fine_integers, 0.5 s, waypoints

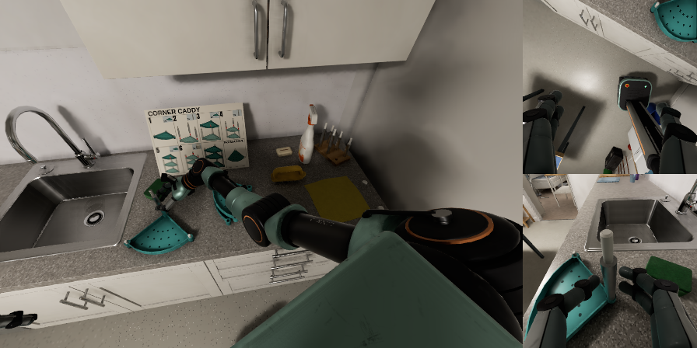R 685 47 101, 30 77 -56, 93 -36 1, 26, tips 0 -23 145, 12 21 147, -12 20 146. L 380 352 305, 0 0 -100, 0 -100 0, 126, tips 0 75 145, 12 -74 147, -12 -74 147. Base. Head -32 48. Camera 121 -40 739, 57 -36 -74, -53 -85 0
68523,4743,10137,-19687,-13615,-10458,2591,0,-2259,14530,1152,2090,14714,-1152,1995,14647,38041,35240,30494,31400,-6,-34,12610,0,7515,14544,1152,-7410,14653,-1152,-7409,14652,0,0,0,-5577,8371

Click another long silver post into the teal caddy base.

68441,4560,10224,-19681,-13619,-10474,2916,0,-2337,14532,1152,2293,14633,-1151,2277,14645,38054,35218,30485,31410,-6,-16,12610,0,7515,14544,1151,-7409,14652,-1151,-7409,14652,8,4,-1,-5564,8372
